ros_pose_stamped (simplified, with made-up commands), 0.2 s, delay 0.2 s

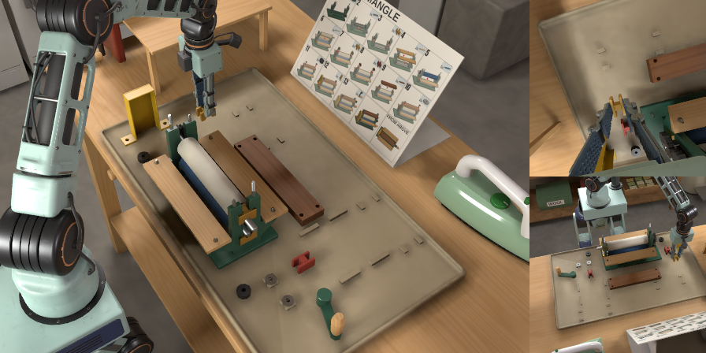R 509 318 95, 0 0 -100, -1 -100 0, 25. Base. Camera -9 -695 1112, 37 55 -75, 83 -56 0
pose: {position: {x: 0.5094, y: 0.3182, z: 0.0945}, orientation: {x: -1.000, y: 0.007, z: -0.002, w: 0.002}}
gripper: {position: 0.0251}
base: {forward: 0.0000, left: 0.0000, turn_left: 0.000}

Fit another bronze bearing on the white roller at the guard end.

pose: {position: {x: 0.4833, y: 0.2933, z: 0.1804}, orientation: {x: -1.000, y: 0.003, z: 0.000, w: -0.001}}
gripper: {position: 0.0000}
base: {forward: -0.0001, left: 0.0001, turn_left: 0.000}
